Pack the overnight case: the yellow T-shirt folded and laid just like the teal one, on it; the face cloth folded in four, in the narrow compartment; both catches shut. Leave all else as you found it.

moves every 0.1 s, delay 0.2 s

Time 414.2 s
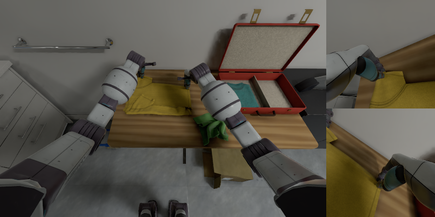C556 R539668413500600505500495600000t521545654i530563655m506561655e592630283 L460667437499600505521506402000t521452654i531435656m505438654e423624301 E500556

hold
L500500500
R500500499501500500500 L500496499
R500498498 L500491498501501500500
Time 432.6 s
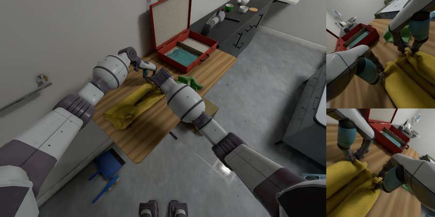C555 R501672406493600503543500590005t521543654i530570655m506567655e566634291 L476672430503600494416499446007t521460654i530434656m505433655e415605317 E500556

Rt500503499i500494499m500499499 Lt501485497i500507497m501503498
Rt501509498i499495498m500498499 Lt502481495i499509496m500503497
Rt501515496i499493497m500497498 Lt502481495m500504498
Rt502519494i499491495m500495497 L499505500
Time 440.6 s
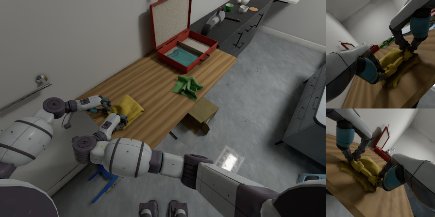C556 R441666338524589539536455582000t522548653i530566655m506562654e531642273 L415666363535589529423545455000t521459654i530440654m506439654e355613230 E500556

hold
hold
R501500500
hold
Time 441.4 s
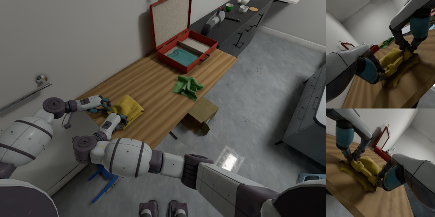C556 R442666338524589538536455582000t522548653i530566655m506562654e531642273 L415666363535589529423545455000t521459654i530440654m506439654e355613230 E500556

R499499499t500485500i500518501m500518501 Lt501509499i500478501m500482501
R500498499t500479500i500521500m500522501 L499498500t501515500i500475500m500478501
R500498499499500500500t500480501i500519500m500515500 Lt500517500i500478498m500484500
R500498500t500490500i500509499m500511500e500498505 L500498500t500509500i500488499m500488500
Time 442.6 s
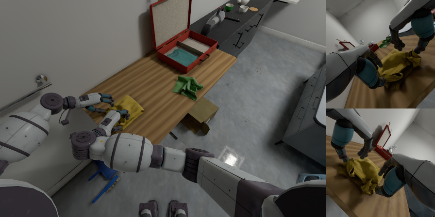C556 R442661339520592534538461584041t522527653i530589655m506589655e532640279 L415661363531592525421539453042t522473653i530411655m506411655e350608233 E500556

R505489506496500504500 L505489505496500503500
R506492507496500503500e505498505 L505491506495500503500
R507493509495500504500e507497509 L507493508495500504500
R508493510495500504500e510495512 L508492511496500504500
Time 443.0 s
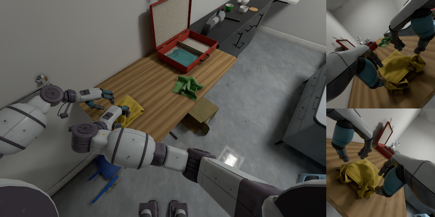C555 R443656340515595528540468586041t522527653i530589655m506589655e534640279 L417655365525595519419532450042t522473653i530411655m506411655e347603238 E500556

R510494512495500504500e512495512 L511494511495500504500
R512493514496500504500e512496510 L512493513495500504500
R513494515496500504500e512498506 L513494515496500504500
R514495516495500504500 L515496516496500504500
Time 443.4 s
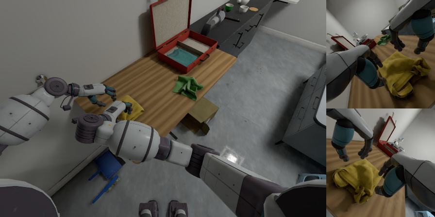C556 R446653344510597521541476588041t522527653i530589655m506589655e537638283 L420653368520597513418524449042t522473653i530411655m506411655e348601246 E500556

R515496518495500504500 L516496517496500504500
R517498519495500504500 L517496518495500505500
R518498520496500504500 L518497520495500505500
R517498520496500504500 L518498520496500504500
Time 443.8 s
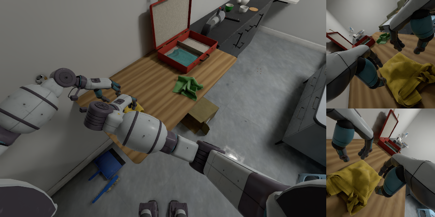C555 R452651350504599515542485589041t522527653i530589655m506589655e542638285 L426651375515599506416516447042t522473653i530411655m506411655e352603257 E500556

R511499513 L512499512
R504500505 L504499504
L499499500
hold
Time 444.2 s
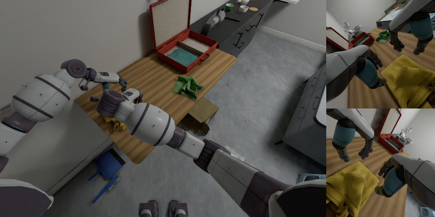C556 R458650357499600509543492590041t522527653i530589655m506589655e546637285 L432650381510600500416508447042t522473653i530411655m506411655e357605267 E500556

hold
hold
L501501501
hold
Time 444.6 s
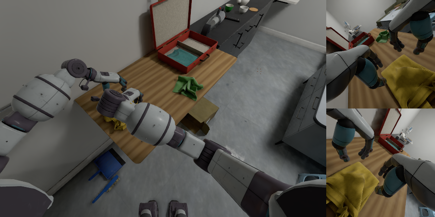C555 R458650358499600510543492590041t522527653i530589655m506589655e547638286 L432650382510600501416509447042t522473653i530411655m506411655e358605268 E500556

R500500500
L500500500
hold
hold
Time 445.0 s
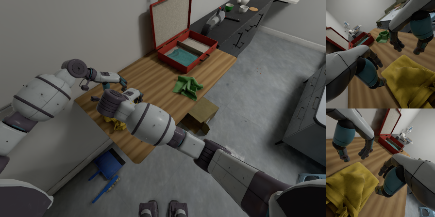C556 R458650357499600510543492590041t522527653i530589655m506589655e547638286 L433650382510600501416509447042t522473653i530411655m506411655e358605268 E500556

R502502503499501501500t500501500m500499500e503499503 L503501503499500501500t500498500i500502500
R503503506t500505500i500497500m500498500e504499503 L505502506t500494499i500504499m500502499
R505505508499500501500t500502500i500499500 L507504508499499501500t500498500i500502500m500502500
R506506508499500501500t500502500i500498500 L507506508498499501500t500498500i500502500m500501500
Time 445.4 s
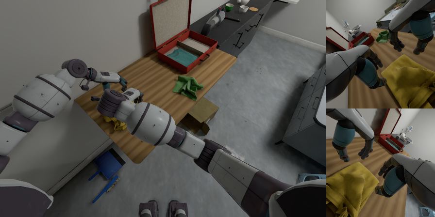C555 R458651358499600509543492590041t522527653i530589655m506589655e547637286 L433650382509600500416508447041t522473653i530411655m506411655e359605269 E500556

R506507508498501502500t499499500 L507506509498500502500t500496500i500504500m500501500
R505508509498501502500 L508506509499500502500t500501500i500499500
R505509509498500502500 L508508509499499502500i500498500
R505510508498500502500t500499500 L507510508498499502500i500497500
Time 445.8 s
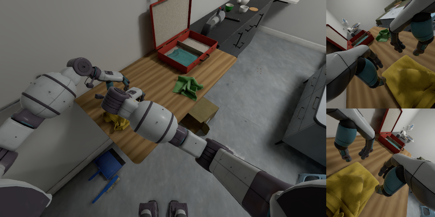C556 R460653361497600507544495590036t522530653i530587655m506587655e549637286 L436652385507600498416505446035t522469653i530415655m506413654e362606273 E500556

R505510506498501502500 L506510508498500502500
R504511505498501502500 L505511507498500502500
R503512505 L505512505
R502512504 L504513504
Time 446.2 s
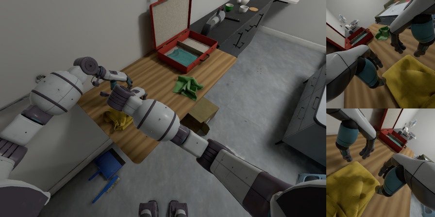C556 R462657364495600504545499590037t521529653i530587655m506587655e550638285 L439656389505600495416502445037t521471653i530413655m506413654e366608277 E500556

R501513502 L502514502
R500513501e504501498 L501514502500499500500
R500513501 L501514501
R500512501 L501512501
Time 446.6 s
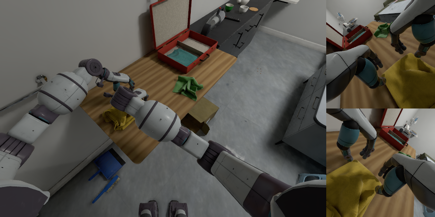C556 R463662365494600503545500589038t521529653i530587655m506587655e550639284 L440662390504600494416500445037t521471653i530413655m506413654e369609279 E500556

R500512500 L500512500
R500511499 L500511500
R500509499 L500510500
R500507500 L500508500
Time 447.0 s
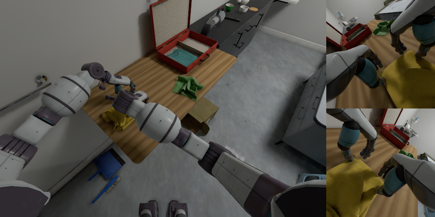C556 R463667366494600503545500589038t521529653i530587655m506587655e551639283 L440667391504600494417500445037t521471653i530413655m506413654e371611279 E500556

R500504500
L500502500
Lt500500501
hold
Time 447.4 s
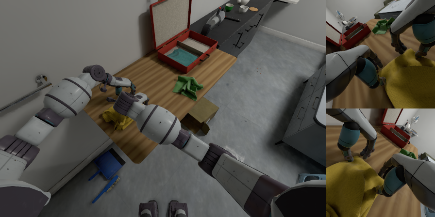C556 R463670366494600503545500589038t521529653i530587655m506587655e551640282 L440670391504600494417500445037t521471653i530413655m506413654e372612279 E500556

hold
Lt500501500
R500501502t500503500i500497500m500496500 L500501500t500496500i500504500m500503500
R501502503t500505500i500495500m500495500 L501502501t500494500i500505500m500504501
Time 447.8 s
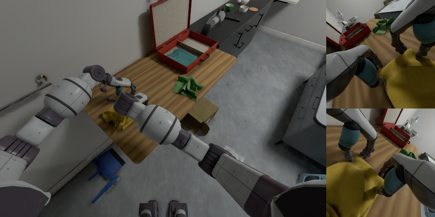C555 R463670366493600503545500589037t521529653i530587655m506587655e551640282 L440670391504600494417500445037t521470654i530413655m506413654e372612279 E500556

R502502505m500495500 L502503501i500505500
R503501505t500504500i500495500m500495500 L503502501t500495500i500505500m500505500
R503501506t500504500i500495500m500495500 L504501501t500494500i500505500m500506500
R503501505t500504500i500495500m500495500 L504501501i500505500m500506500
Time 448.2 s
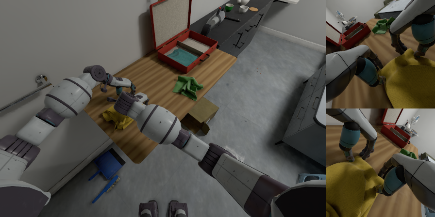C555 R463671367494600503545500589030t521532653i530583655m506582655e552640282 L441671391504600494417500445029t522467654i530417655m506416655e372612279 E500556

R503500505t500504500i500495500m500495500 L504501502t500494500i500506500m500505500
R503500505t500505500i500495500m500495500 L504501502t500493500i500506500m500506500
R502501504t500505500i500495500m500494500 Lt500493499i500506499m500506499
Rt500506500i500494500m500494500 Lt500492499i500506500m500506500
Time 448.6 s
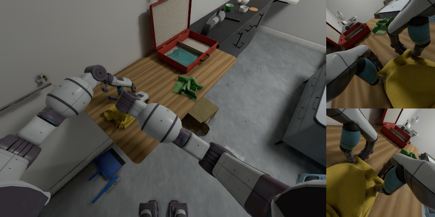C555 R464671369493600503545500589021t521535653i530577655m506577655e552639283 L442671392504600494417500445019t522462654i530423655m506423655e373613280 E500556

R500500501t500506500i500494500m500494500 Lt500492499i500506500m500506500
Rt500507500i500494500m500494500 Lt500495499m500505500
Rt500507499i500493499m500494499 Lt500499499i500508499m500506499
Rt500508499i500493499m500494499 L501502500i500508499m500507499
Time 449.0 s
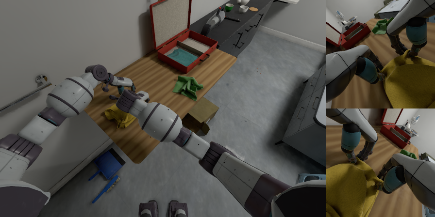C555 R465671370493600503545500589011t521540654i530572655m506570655e552639283 L442670392504600494417500445008t521457654i530428655m506429655e373613280 E500556

R500501500t500504499i500493499m500493499 Li500508499
Li500507498m500506499
Rt500511497i499493498m500496498 Lt500493499m500502499
Rt501519495i499490496m500495497 Lt501486497i499509497m500503498
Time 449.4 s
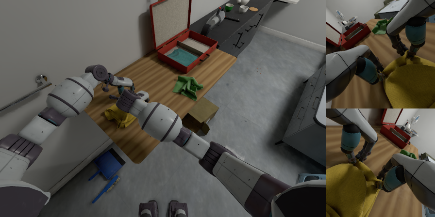C555 R465671370493600503545500589005t522541655i530568656m506565656e552639283 L443671392504600494417500445005t521459654i530434656m506435655e373613280 E500556

Rt502524493i499487495m501494496 Lt502479494i499512495m500505497
Lt502479494i499513495
Ri499487495 Li499513495m501506497
hold
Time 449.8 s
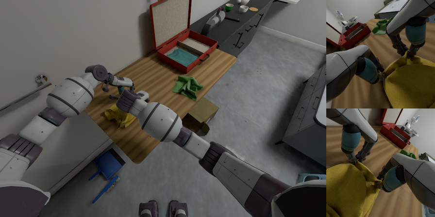C555 R465671370493600503545500589003t521542654i530566655m505565655e552639283 L443670392504600494417500445001t521457654i530436655m505436655e373613280 E500556

Li499514495m501506497
Lt502480493
R500499500 L500499500m500507497
R501494501 L500494500i499514494
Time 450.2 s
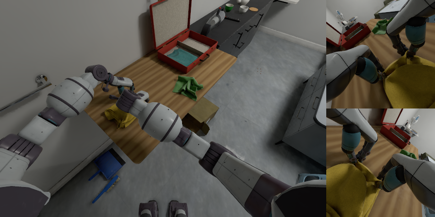C555 R465671370493600503545500589003t522542654i530566655m506565655e552639283 L443670392504600494417500445000t521456654i530435655m506436655e373613280 E500556

R501488501501500499500e503496506 L499489500501500499500
R502483501 L499485500
R502481500501500499500 L498482499501500499500
R502480500501500499500 L499480499501501499500t502481494
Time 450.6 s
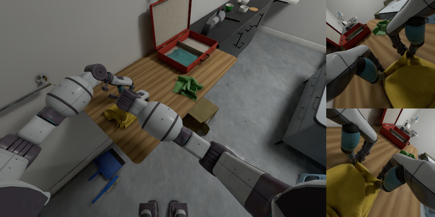C556 R465668370494600503545500589003t522542654i530566655m506565655e553639284 L443668391504600495417501445000t521456654i530436655m505438654e372612280 E500556

R501479500502499498500 L498479499501500499500
R501477500 L499478499502500498500e491491499
R500476500502499498500 L499478499502500498500
R500474500502499498500 L499476499502500498500
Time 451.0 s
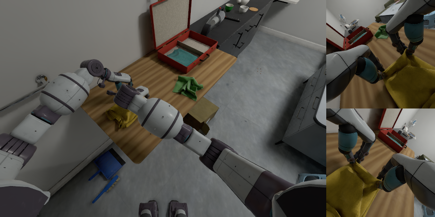C555 R466660370495600506544497590003t522542654i530566655m506565655e553637287 L442660392505600497417503445000t521455654i530435655m505438654e370610279 E500556

R500474500502498497500e500492513 L498475499502499498500
R501473500502498497500e501491514 L499474499502499498500
R501472500502498498500e500491513 L499473499502499498500
R500472500502498498500e499492512 L499473499502500498500
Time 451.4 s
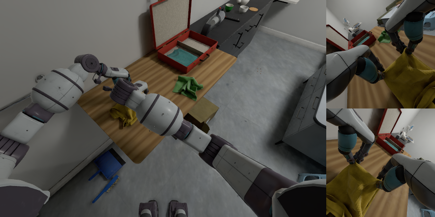C555 R466649370498600509543493590003t522542654i530566655m506565655e553635290 L442650391508600500417507444000t521455654i530435655m505438654e366607278 E500556

R500471500502497498500e499491513 L499472500502499498500
R501471501502496497500e502490514 L500472500502498498500
R503470504502494497500 L499471501502496498500
R505471506502494498500 L500471501503496498500
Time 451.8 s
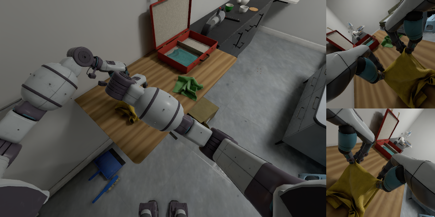C556 R466637370501599512539488591003t522543654i530566655m506565655e553631296 L441638391511599503418511444000t521455654i530435655m505438654e363604278 E500556

R506471507503494498500 L501471502503495498500
R507472508503494498500 L501472502503495497500
R507473509503493498500e512487514 L501473502503495498500
R507476509502492498500e514487513 L501475502503494498500
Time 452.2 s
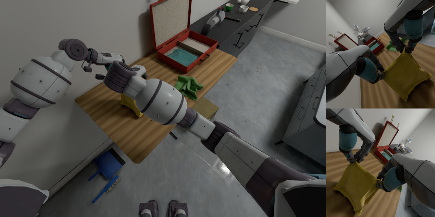C556 R468625373503599516531484594003t522543654i530566655m506565655e555626301 L442626392513599508422515440000t521455654i530435655m505438654e360601277 E500556

R507478509502491499500t501522493e515488511 L502475502503493498500
R507479509502491499500 L502478501502492499500
R507480509502490499500 L502479501502491499500
R507482509501490499500 L502480501502491499500
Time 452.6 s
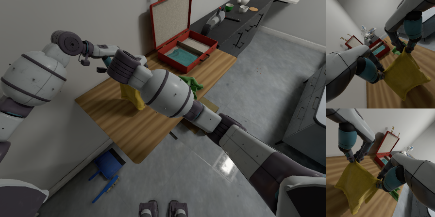C556 R471614376504598520520479596003t522543654i530566655m506565655e560621307 L442615393515598513428520434000t521455654i530435655m505438654e359599277 E500556

R507483510501491500500 L503482501502491500500
R507484510502492500500 L503483500502492500500
R507487509502492500500 L503485500502493500500
R506488509501492500500 L503487500502493499500
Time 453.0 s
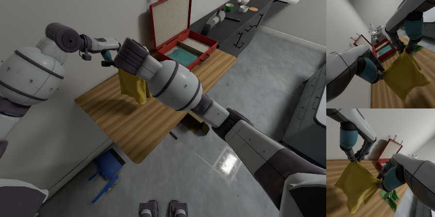C556 R474606381502597523506477597003t523543654i530566656m506565655e565617310 L443607393514597518437523426000t521455653i530435655m505438654e358598277 E500556

R506489509501493500500 L503489500502493499500
R505491508501494500500 L502491500502494500500
R503494506501495500500e511494503 L501493500501496500500
R502496503
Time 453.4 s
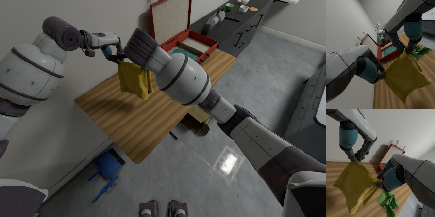C556 R476601384500597525496475597003t523543654i530566656m506565655e570614312 L444601394513597522445526420000t521455653i530436655m505438654e359598278 E500556

hold
hold
hold
hold
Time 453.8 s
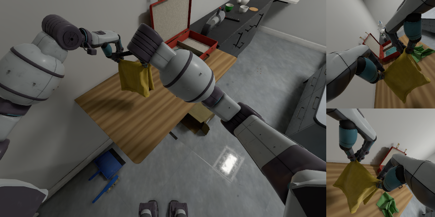C556 R477599386499597526491474596002t523543654i530566656m506565655e573613313 L445599394513596523448526418000t521455653i530436655m505438654e359598278 E500556

hold
hold
hold
hold
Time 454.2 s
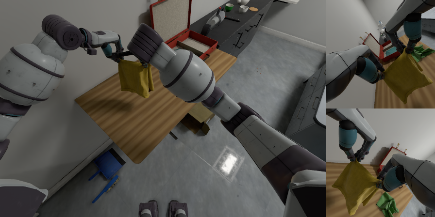C556 R477599386499597526491474596002t523543654i530566656m506565655e573613313 L445599394513596523448526419000t521455653i530436655m505438654e359598278 E500556

hold
hold
hold
hold
